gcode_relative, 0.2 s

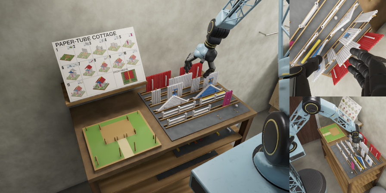R 729 -250 222, 31 9 -95, 77 57 30, 78, tips 0 -58 176, 30 43 178, 0 43 178, -30 43 178. Base. Camera -77 489 870, 70 -35 -62, -47 -88 -3

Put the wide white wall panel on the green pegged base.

G91 G1 X20.4 Y1.1 Z-15.8 A1.8 B-1.8 C-7.7 S60.1
M100 (thumb) 0.0 5.4 0.1
M100 (index) 0.0 -2.9 0.0
M100 (middle) 0.0 -2.9 0.0
M100 (ring) 0.0 -2.9 0.0
